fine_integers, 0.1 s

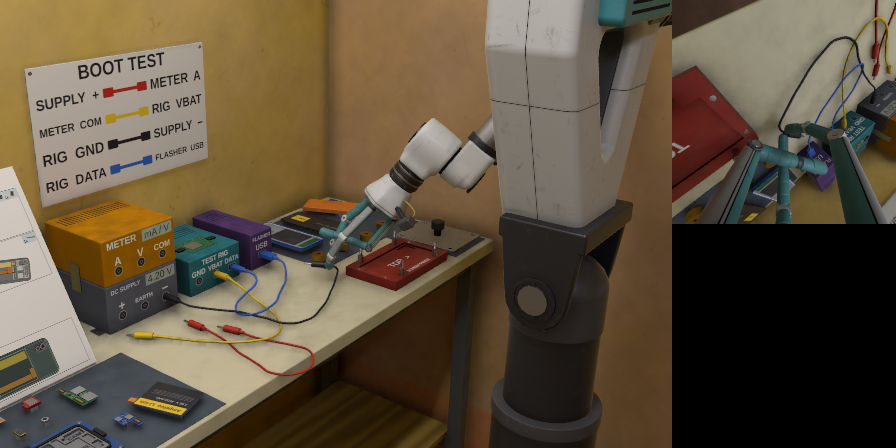R 568 -333 35, 50 33 -80, 67 44 60, 34, tips 0 53 154, 8 3 199, -8 3 200. Base. Camera -296 766 646, 57 -74 -36, -79 -62 1
56781,-33345,3490,12875,24033,8003,3413,0,5346,15421,771,329,19942,-790,326,19986,0,0,0

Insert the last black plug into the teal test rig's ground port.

57151,-31617,5599,13862,23358,7670,4377,0,5291,15371,-1589,99,19030,1543,29,19069,2,2,0
